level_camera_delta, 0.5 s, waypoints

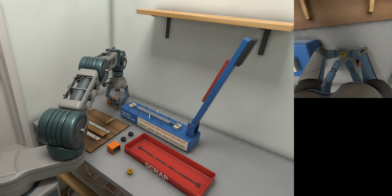R -136 542 1035, 0 100 0, -8 0 100, 30, tips 0 -25 157, 25 0 157, 0 25 157, -24 0 157. Base. Camera 587, 3 44 90, 100 -6 0

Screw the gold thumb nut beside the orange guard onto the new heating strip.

R500525500500500500501t500500500i500500500m500500500r500500500
